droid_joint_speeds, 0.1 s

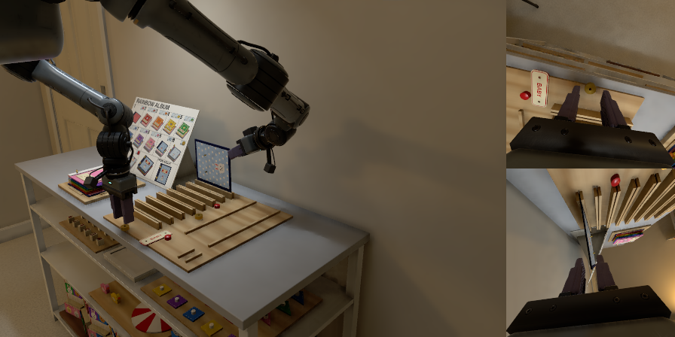R joints 39 39 -49 54 -49 27 18, 596 -239 173, 36 79 -50, -91 41 0, 23. L joints 59 5 -112 81 -61 -27 145, 319 -11 51, 1 0 -100, 35 94 0, 39. Torso joints 631. Base. Camera -513 -706 555, 88 33 -34, 34 -94 -1

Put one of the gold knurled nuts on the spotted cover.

[-0.01, -0.01, 0.01, 0.02, 0.01, -0.02, 0.01, 0.75, -0.02, 0.01, -0.01, -0.01, 0.02, -0.01, -0.02, 0.58, 0.000, 0.000, 0.000, 0.00]
